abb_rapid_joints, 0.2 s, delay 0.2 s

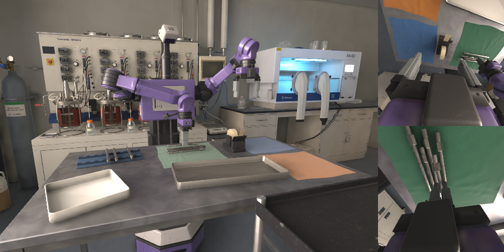R joints 106 16 71 102 -52 -87 18, 421 16 47, 0 0 -100, 100 0 0, 9. L joints 151 42 39 89 -14 -110 63, 509 292 281, 0 0 -100, 0 -100 0, 94. Torso joints 714. Base. Camera 1364 -243 330, -94 28 -20, 29 96 0
T_ROB_R: MoveAbsJ [105.7,15.7,71.0,102.1,-52.1,-87.0,17.6], vmax, fine, tool0;
T_ROB_R: g_MoveTo 9.0;
T_ROB_L: MoveAbsJ [150.9,41.6,39.2,88.7,-13.7,-110.0,62.7], vmax, fine, tool0;
T_ROB_L: g_MoveTo 94.0;
Set_torso [714.3];
Set_base [0.0,0.0,0.0];

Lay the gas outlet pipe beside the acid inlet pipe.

T_ROB_R: MoveAbsJ [104.2,15.2,69.5,101.8,-54.8,-84.7,17.3], vmax, fine, tool0;
T_ROB_R: g_MoveTo 0.0;
Set_base [-0.1,0.0,0.0];
